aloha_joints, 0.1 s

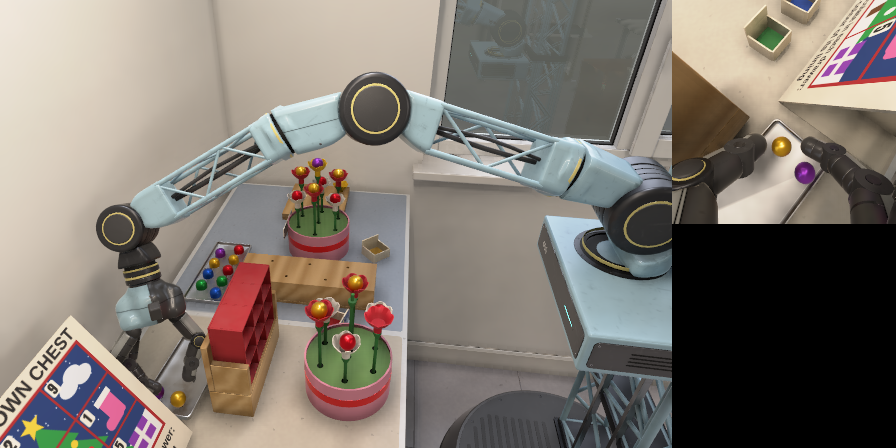R joints -1 68 24 54 5 73 -24, 854 286 78, -30 40 -86, 82 58 -1, 36, tips 0 -31 176, 30 125 157, 0 28 178, -30 125 157. Torso joints 485. Base. Camera 473 820 786, 13 -83 -54, -99 -16 0
[-0.015, 1.183, 0.421, 0.947, 0.096, 1.267, -0.423, 0.23, 0.000, -0.031, 0.176, 0.030, 0.125, 0.157, 0.000, 0.028, 0.178, -0.030, 0.125, 0.157, 0.485, 0.000, 0.000, 0.000]

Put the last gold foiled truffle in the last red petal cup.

[-0.030, 1.221, 0.417, 0.897, 0.070, 1.312, -0.464, 0.23, 0.000, -0.031, 0.176, 0.030, 0.124, 0.156, 0.000, 0.028, 0.178, -0.030, 0.125, 0.157, 0.485, 0.000, 0.000, 0.000]
